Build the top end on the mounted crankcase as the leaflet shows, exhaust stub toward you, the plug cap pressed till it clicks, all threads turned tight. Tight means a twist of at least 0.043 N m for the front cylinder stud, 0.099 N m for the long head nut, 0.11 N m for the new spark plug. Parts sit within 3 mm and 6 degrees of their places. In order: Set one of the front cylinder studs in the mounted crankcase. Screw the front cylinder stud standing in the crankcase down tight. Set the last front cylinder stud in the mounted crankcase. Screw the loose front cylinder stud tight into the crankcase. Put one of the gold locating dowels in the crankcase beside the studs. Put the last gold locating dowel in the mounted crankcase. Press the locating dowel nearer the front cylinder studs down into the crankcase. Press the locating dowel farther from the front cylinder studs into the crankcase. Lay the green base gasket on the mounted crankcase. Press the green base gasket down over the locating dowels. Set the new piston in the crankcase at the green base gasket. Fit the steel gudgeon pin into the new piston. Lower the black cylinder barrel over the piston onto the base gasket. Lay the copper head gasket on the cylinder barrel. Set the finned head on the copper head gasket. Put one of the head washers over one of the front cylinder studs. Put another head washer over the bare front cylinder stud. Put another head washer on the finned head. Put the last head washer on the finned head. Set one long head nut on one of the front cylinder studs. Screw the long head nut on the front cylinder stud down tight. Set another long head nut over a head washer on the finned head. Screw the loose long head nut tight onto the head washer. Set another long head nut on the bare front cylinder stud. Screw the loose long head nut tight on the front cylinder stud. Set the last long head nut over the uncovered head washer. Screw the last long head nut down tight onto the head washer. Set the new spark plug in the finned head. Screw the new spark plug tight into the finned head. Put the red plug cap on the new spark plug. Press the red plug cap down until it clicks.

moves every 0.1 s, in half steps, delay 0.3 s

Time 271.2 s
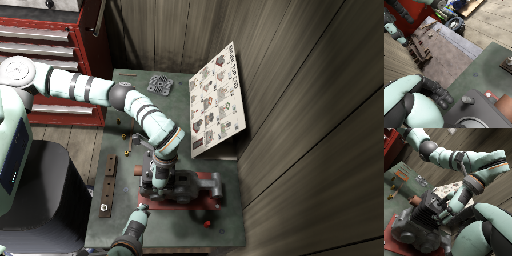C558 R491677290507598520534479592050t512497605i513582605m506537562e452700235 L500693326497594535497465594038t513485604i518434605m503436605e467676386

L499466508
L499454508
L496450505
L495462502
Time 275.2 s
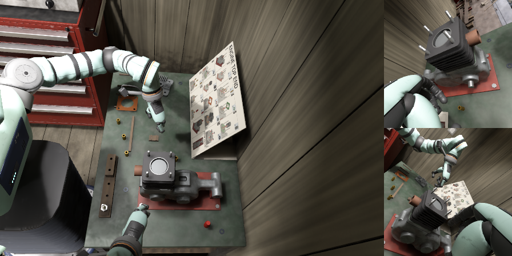C558 R491677290507598520534479592050t512497605i513582605m506537562e452700235 L492701381487598513434482573020t513484591i514439591m506463562e442694443

L436552588499462493500t500498500i500502500e377546543
L434550587499462493500i500498500m500500501e370544529
L432550586499462493500i500499500e366550512
L432550586499464493500e363554493
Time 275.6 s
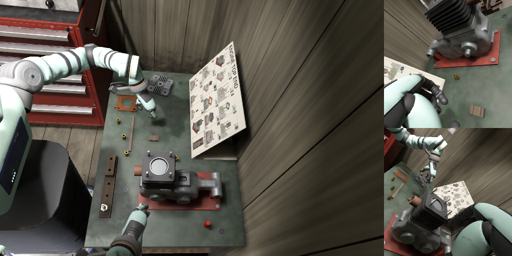C558 R490677290507598520534479592050t512497605i513582605m506537562e452700235 L481715401491599507415489551017t513482590i514441591m505463562e415705456

L431552588499464493500e364556472
L431550588499462493500e370556453
L432550586499462493500e382552440
L442544573498468495500e406540440
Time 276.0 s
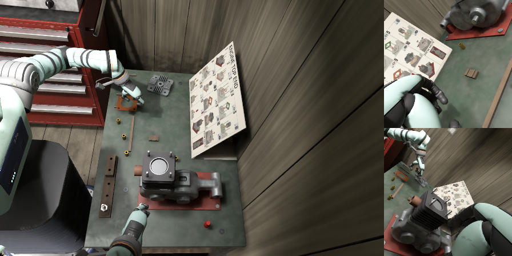C558 R490677290507598520534479592050t512497605i513582605m506537562e452700235 L466727420496600503403495526017t513481590i514440591m505463563e384717454

L456534555500476496500
L475520533499484497500
L490506513
L497500501
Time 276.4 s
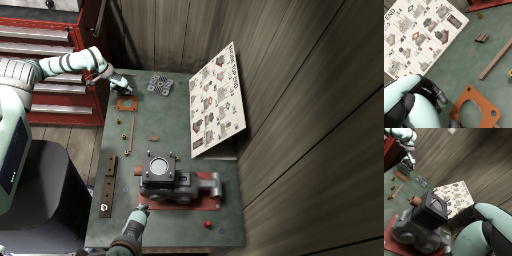C558 R490676290507598520534479592050t512497605i513582605m506537562e452700235 L453737437501600500400501500017t513481590i514440591m505463563e362725442

hold
hold
L498496499
hold
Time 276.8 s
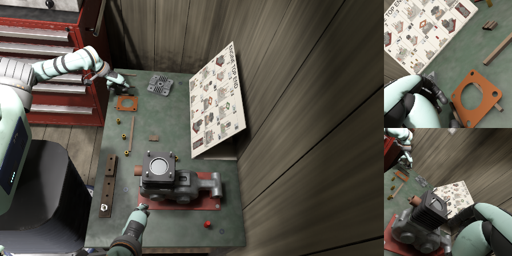C558 R490677290507598520534479592050t512497605i513582605m506537562e452700235 L451739440502600500400502495017t513481590i514440591m505463563e361726440

hold
L502496496
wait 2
L497514486494502499500
L499530473485502500500
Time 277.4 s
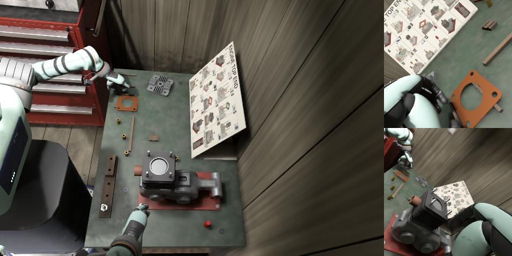C558 R490677290507598520534479592050t512497605i513582605m506537562e452700235 L451739440502600500400502495017t513481590i514440591m505463563e361726441

L499540471483502499500
L500544476486502498500e495528461
L497538486e498524464
L498530495e500516476
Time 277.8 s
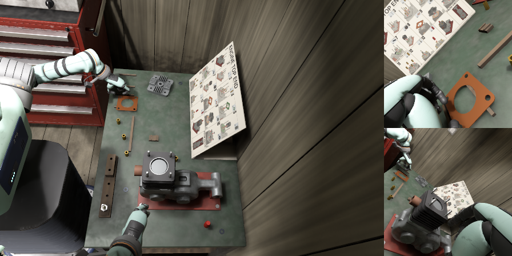C558 R490677290507598520534479592050t512497605i513582605m506537562e452700235 L452743436501600493400501496017t513481590i514440591m505463563e360729436

L498516499500500500500e501508487
Le503502497
hold
Lt501497500i500502500
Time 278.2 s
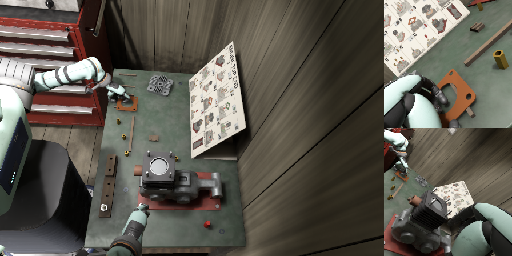C558 R490677290507598520534479592050t512497605i513582605m506537562e452700235 L452752433502599488400502497017t513481590i514440591m505463563e359733430

Lt501495500i500504500
Li500504500
Li500504500
Lt500498500i500504500
Li500504500
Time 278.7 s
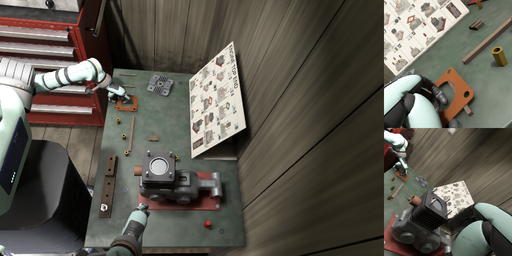C558 R490677290507598520534479592050t512497605i513582605m506537562e452700235 L452752433502599488400502497013t514479590i514443591m505463563e359733430

Lt500498500i500504500
Lt500497500i500505500
Lt500497500
Lt500501500i500501500
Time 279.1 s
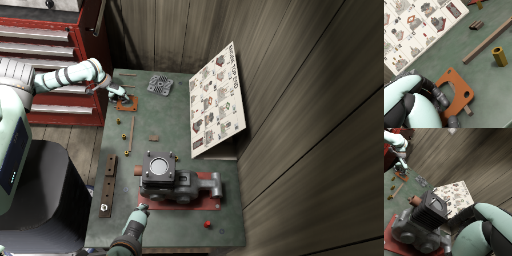C558 R490677290507598520534479592050t512497605i513582605m506537562e452700235 L452752433502599488400502497008t514476590i515447591m505463563e359733430

Lt500498499i500502499m500500499
Lt501498498i501503498m500500497
Lt501496498i501504498
Lm500500497
Lm500500497
hold
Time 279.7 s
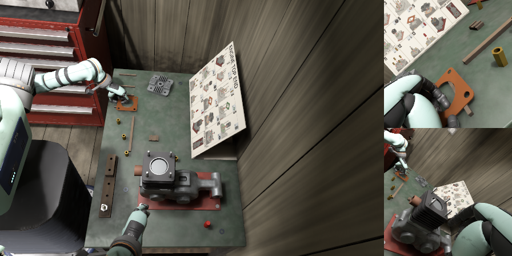C558 R490677290507598520534479592050t512497605i513582605m506537562e452700235 L452752433502599488400502497006t514475590i515449591m505463561e359733431

hold
L498490499
L498484499
L498480499
L498480499
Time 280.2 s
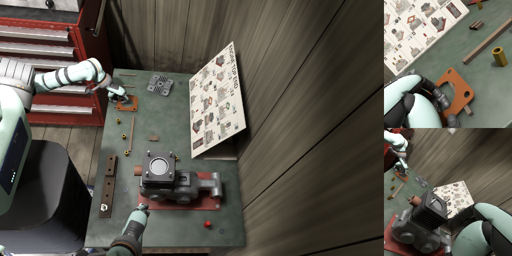C558 R490677290507598520534479592050t512497605i513582605m506537562e452700235 L452751433502599488400502497005t515474590i515449591m505463557e359733431

hold
hold
L499496502
hold
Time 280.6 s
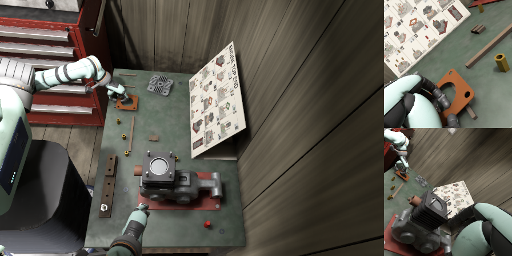C558 R490677290507598520534479592050t512497605i513582605m506537562e452700235 L451748433502599488400502497005t515474590i515449592m505463557e359731433

L502492496
L517478481
L534462467e551500524
L545452456502500501500e571498533
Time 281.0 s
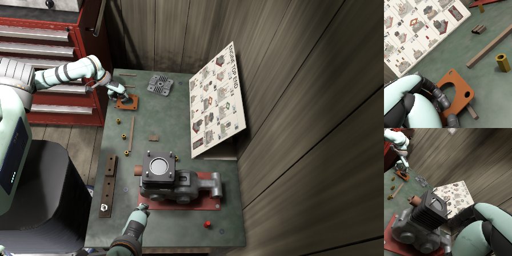C558 R490677290507598520534479592050t512497605i513582605m506537562e452700235 L452748433502599488400502497005t515474590i515449592m505463557e360731434

L551446452
L552442451503500499500
L553442449
L553442449e605474530
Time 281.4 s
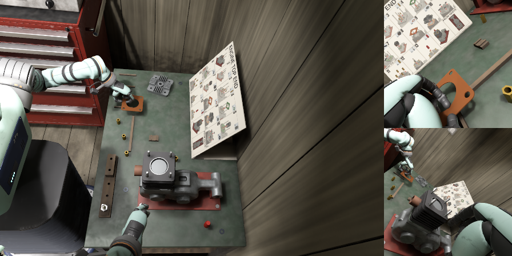C558 R490677290507598520534479592050t512497605i513582605m506537562e452700235 L461739424501599489400501497005t515474590i515449592m505463557e374730441

L552442451501500498500e606468522
L552442451503500499500e606460517
L552442451e605456509
L552442451e602454501
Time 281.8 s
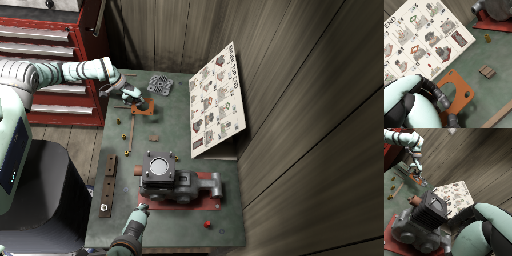C558 R490677290507598520534479592050t512497605i513582605m506537562e452700235 L474727413502600491400501497005t515474590i515449592m505463557e396724449

L552442451501502498500t500498500i500505497e600452491
L553442449503500499500e597452483
L553442449e592452474
L549440447501500498500e586452467
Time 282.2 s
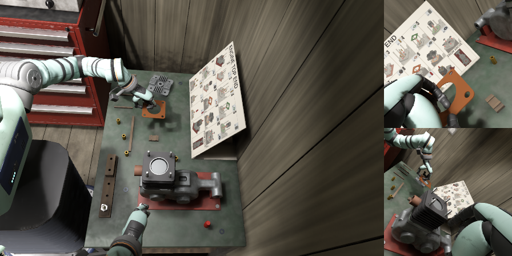C558 R490677290507598520534479592050t512497605i513582605m506537562e452700235 L486715403501600492400501497005t515474590i515449592m505463557e419713450

L545440446501502498500e579452462
L537438444501502498500e574448460
L526436439501500498500e568444460
L514434436501500498500e561438461
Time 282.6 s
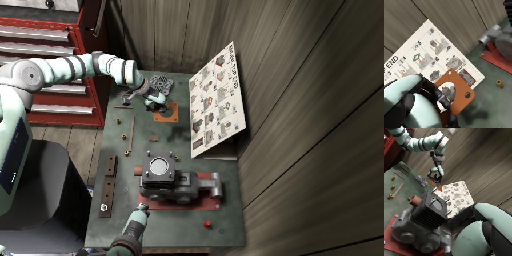C558 R490677290507598520534479592050t512497605i513582605m506537562e452700235 L497703391501600494400501497005t515475590i515450591m505463557e438701444

L503432434501500498500e552432461
L492434433503500499500e545428461
L484436432e539426460
L479446428e534432456
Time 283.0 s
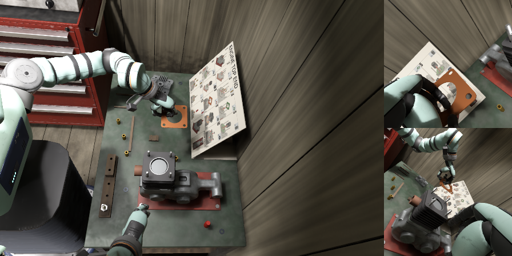C558 R491677290507598520534479592050t512497605i513582605m506537562e452700235 L502689378501600496400501497005t514475590i515450591m505463557e451686436

L479456423500502500500e532438451
L477472418502502501500e530450441
L476488415503500499500e528462436
L475502413e523466438
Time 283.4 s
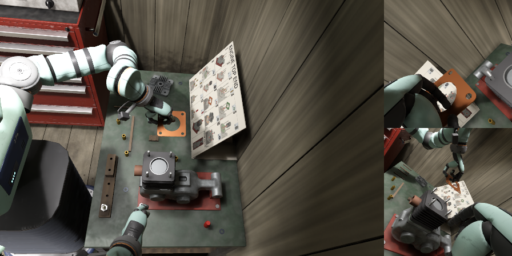C558 R490677290507598520534479592050t512497605i513582605m506537562e452700235 L498678362502600498400502497005t515475590i515450591m505463557e459669426

L477516418500500500500e517472440
L480526435500500500500
L484534456
L491522481
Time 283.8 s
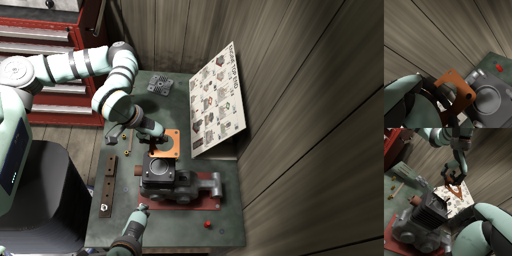C558 R490677290507598520534479592050t512497605i513582605m506537562e452700235 L494679343502600500400502497005t515475590i515450591m505463557e464660412

L495506496
hold
hold
hold
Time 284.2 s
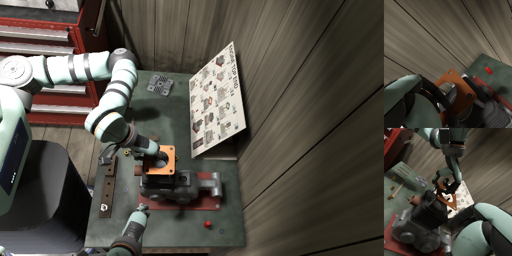C558 R491677290507598520534479592050t512497605i513582605m506537562e452700235 L492684336502600500400502497005t514475590i515450591m505463557e465661408

hold
hold
L498496506
hold
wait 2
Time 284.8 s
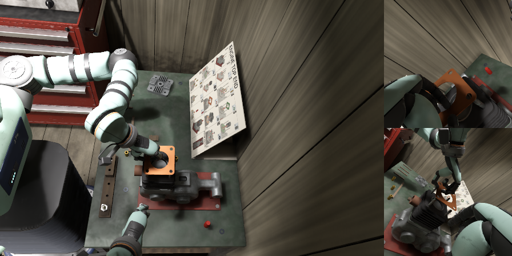C558 R490677289507598520534479592050t512497605i513582605m506537562e452700235 L492684337502600500400502497005t514475590i515450591m505463557e465661408

L496500500486500503500
L496504500472502505500
L499502502479502504500
L498498504
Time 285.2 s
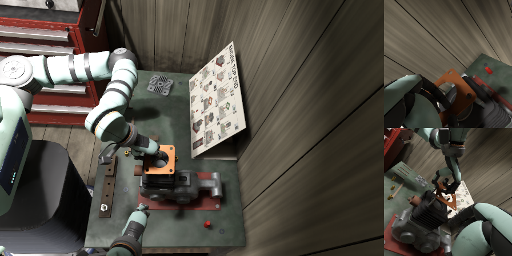C558 R490677289507598520534479592050t512497605i513582605m506537562e452700235 L492684336501600496400501497005t514475590i515450591m505463557e465663409

hold
hold
hold
hold
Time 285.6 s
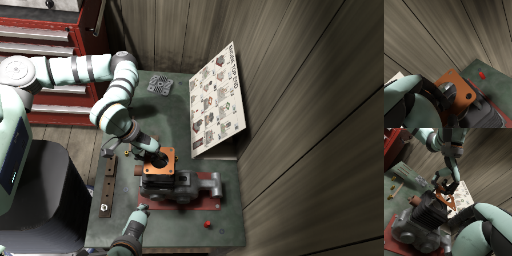C558 R490677290507598520534479592050t512497605i513582605m506537562e452700235 L492685336499599486400498498005t515475590i515450591m505463557e465668412

L499506502499498497500e502518496
L499512502e502526496
L497512501
L497510501
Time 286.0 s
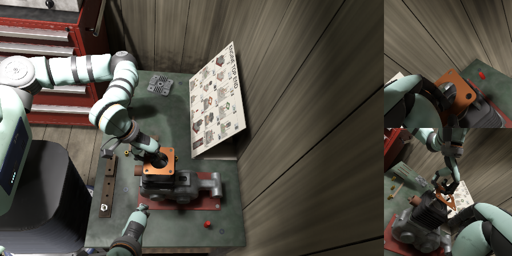C558 R490677290507598520534479592050t512497605i513582605m506537562e452700235 L492686336499599486400499497005t515475590i515450591m505463557e465669411

L497508501
L497506501
hold
hold
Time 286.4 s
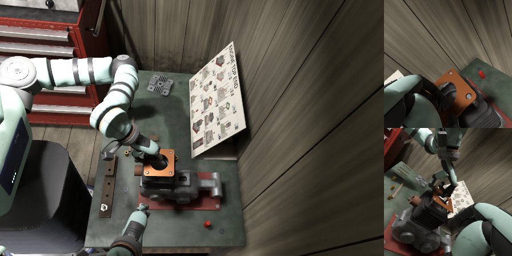C558 R490677290507598520534479592050t512497605i513582605m506537562e452700235 L492689336500599486400499497005t515475590i515450591m505463557e465672411

L497498501
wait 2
L497496503
L497502503
L497510501
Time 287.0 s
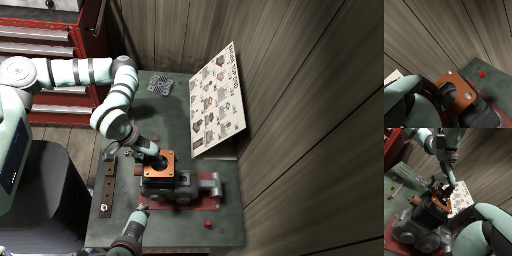C558 R490677290507598520534479592050t512497605i513582605m506537562e452700235 L492690336500599486400499497005t515475590i515450591m505463557e465672411

L497518501
L497520501
L497514501t500498499i500502499
Lt501500500i500501500
L497498501500500500500t500501500i500499500
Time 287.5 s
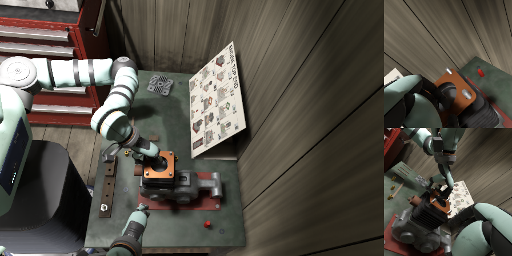C558 R490677290507598520534479592050t512497605i513582605m506537562e452700235 L492693336500599486400499497005t515475590i515450591m505463557e464675412

Lt500502500i500498500
Lt500503500i500497500
Lt499504500i499496500
Lt499504500i499493500m500500502
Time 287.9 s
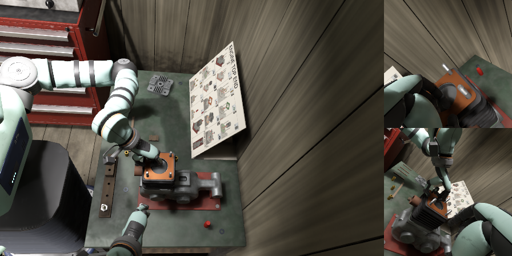C558 R490677290507598520534479592050t512497605i513582605m506537562e452700235 L492695336500599486400499497006t515475590i515450592m505463557e464676412

Lm500500503
Lm500500504
hold
L497490503m500500502
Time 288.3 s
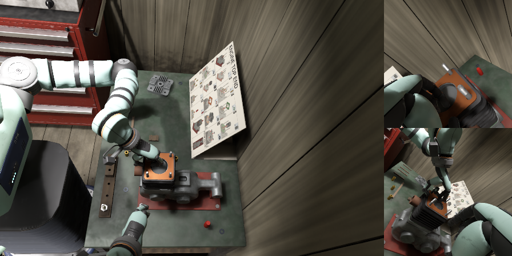C558 R490677290507598520534479592050t512497605i513582605m506537562e452700235 L492695336500599486400499497013t514479590i514444592m505463558e464676412

L497478501
L497466501
L497458501e502478494
L497454501e502476494
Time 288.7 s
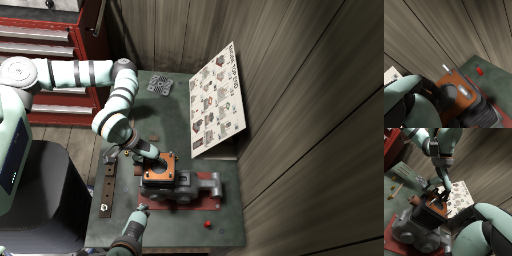C558 R490677290507598520534479592050t512497605i513582605m506537562e452700235 L492693336500599486400499497015t514480590i514441592m505463562e465674412

L497456501e502472496
L497466503e501480498
L497482503
hold
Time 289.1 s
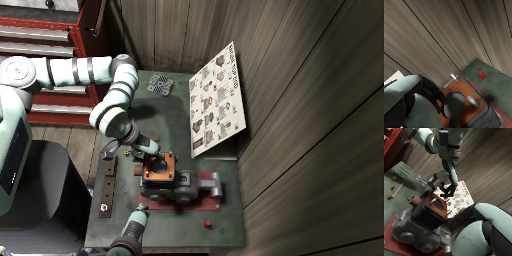C558 R490677290507598520534479592050t512497605i513582605m506537562e452700235 L492685336500599486400499497015t514480590i514441592m505463562e465668411

hold
hold
Lt500502504i499497505
Lt501509511i498487512
Lt500521514i498477513
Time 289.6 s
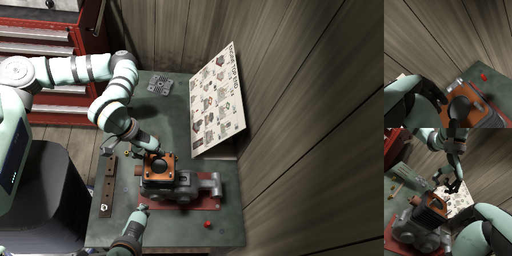C558 R490677290507598520534479592050t512497605i513582605m506537562e452700235 L492682336500599486400499497015t514480590i514441592m505463562e465666411

Lt501526510i500477508
Lt499522503i501483501
Lt499512499
hold
Lt499502499
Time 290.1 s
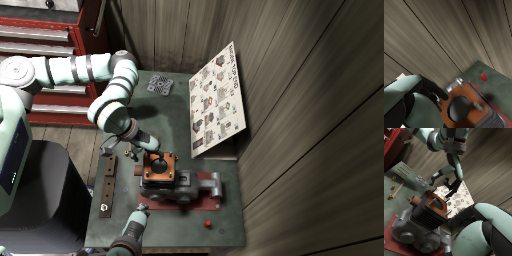C558 R490677290507598520534479592050t512497605i513582605m506537562e452700235 L492682336500599486400499497050t514502605i512416605m505463562e465666411

L498496506t499498501i500503501
L499498532500496500500t500492501i500508501
L499500563502494501500t500491501i500510501
L500502591502492501500t500491500i500505500e473514571
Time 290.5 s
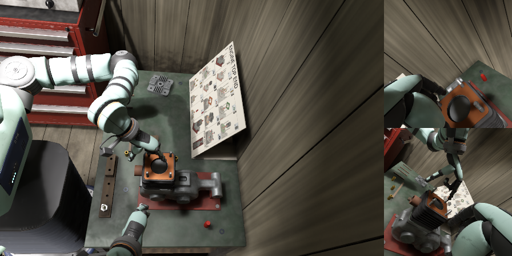C558 R490677290507598520534479592050t512497605i513582605m506537562e452700235 L492682336500599486400499497059t513510603i513412604m505463562e465666411

L501508609503490499500t500498500i500503500e463522580
L501516614504488500500t500500499e455526585
L501522614504488502500t500501499e447528582
L500528611504488502500i500503500e443536576
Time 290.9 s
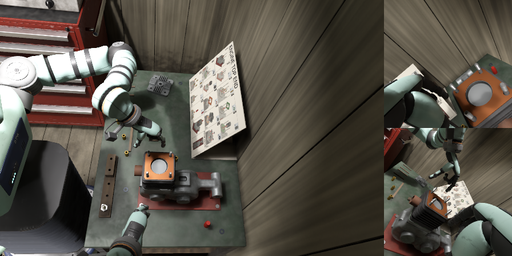C558 R490677290507598520534479592050t512497605i513582605m506537562e452700235 L492683354501599487400499491045t513500606i513421605m505463562e459668426

L501534609506488501500t500495501i500507501m500500499e440542568
L502540606506488501500t500499500i500501500m500500501e436544562
L501546603504488502500t500494500i500504500m500500499e433546554
L500552600504488502500t500501499i500496499m500500501e432548547
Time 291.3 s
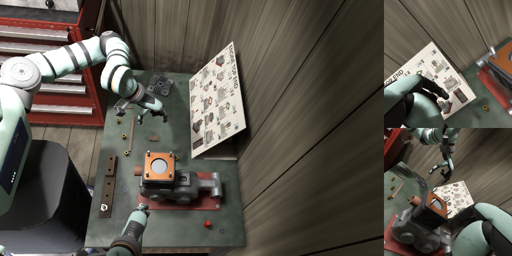C558 R490677290507598520534479592050t512497605i513582605m506537562e452700235 L493690379501599490402499482044t513500605i513424606m505463562e446676444

L501554598504488500500t500501500e431546540
L501554598504488500500e431542533
L501554598506488502500t500501500e433540528
L501554598506488502500e437536521
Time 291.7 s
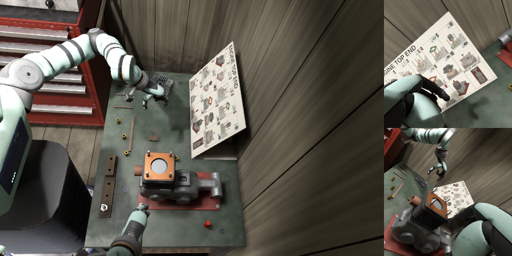C558 R490677290507598520534479592050t512497605i513582605m506537562e452700235 L494701402501600492404499473042t513498605i513424605m505463562e430685455

L502554597504488500500e439534515
L500556596504488500500e445532511
L500556596504488500500e451530507
L502554597504488500500e460530502
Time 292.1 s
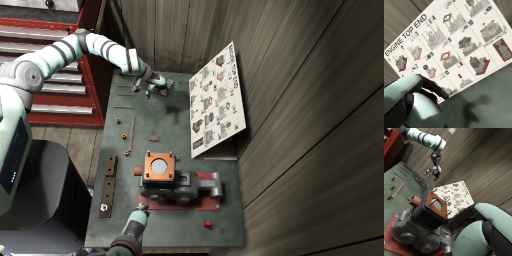C558 R490677290507598520534479592050t512497605i513582605m506537562e452700235 L494714424501600495406499465044t513499605i513422605m505463562e415693461

L502554597504488500500
L502556597504488500500
L502552590504490500500
L501542572504492502500
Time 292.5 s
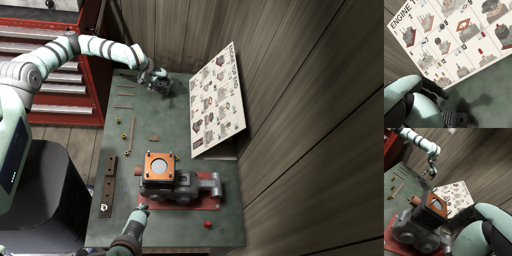C558 R490677290507598520534479592050t512497605i513582605m506537562e452700235 L495727445500600498410499457044t513499605i513422605m505463563e405699462

L501528553502492501500
L500514526
hold
hold
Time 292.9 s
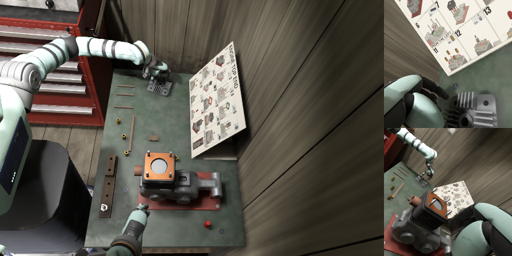C558 R490677290507598520534479592050t512497605i513582605m506537562e452700235 L495736463499600499413499451044t513499605i513422605m505463563e401702462

L499496497
hold
hold
hold
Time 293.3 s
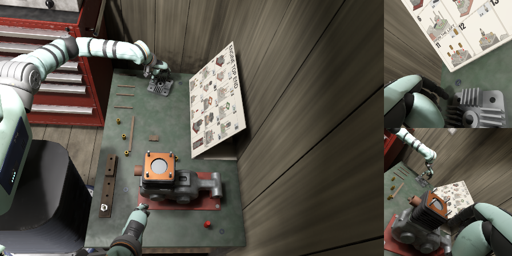C558 R490677290507598520534479592050t512497605i513582605m506537562e452700235 L495737463500600500413500451044t513499605i513422605m505463563e401702462

hold
L497496497
L498496495
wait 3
L498516495
L495534491
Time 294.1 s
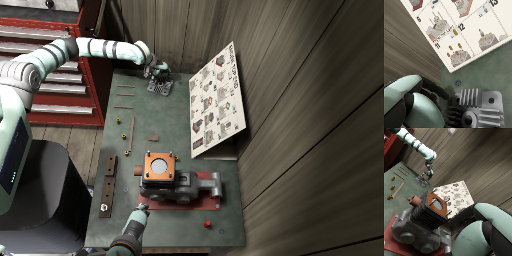C558 R490677290507598520534479592050t512497605i513582605m506537562e452700235 L495737463500600500413500451044t513499605i513422605m505463563e401702461

L494534493
L497524497
L499510497
L498500499
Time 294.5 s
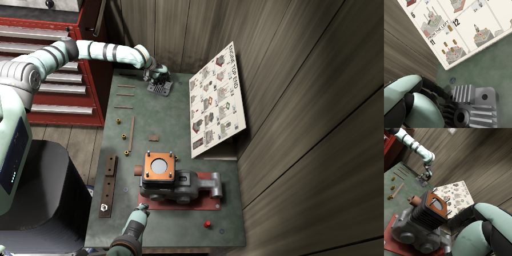C558 R490677290507598520534479592050t512497605i513582605m506537562e452700235 L495743462500600500413499451044t513499605i513422605m505463563e400705460

hold
Lt500498500i500505500
Lt500496500i500507500
hold
Lt500496500i500506500
